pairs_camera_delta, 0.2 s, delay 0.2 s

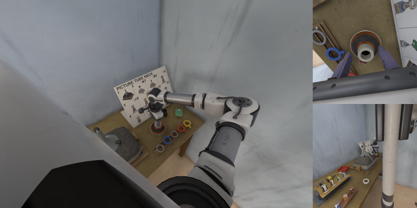R -7 112 754, 0 70 72, -52 -61 60, 64. Base. Head 35 46. Camera 721, 0 -70 -72

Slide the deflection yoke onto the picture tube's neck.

position x=+14 y=-4 z=+5 rotation rx=+0.0 ry=+0.1 rz=-0.1 | base forward=+0 left=+0 turn_left=+0.0 | head pan=-0.1 tilt=+0.0
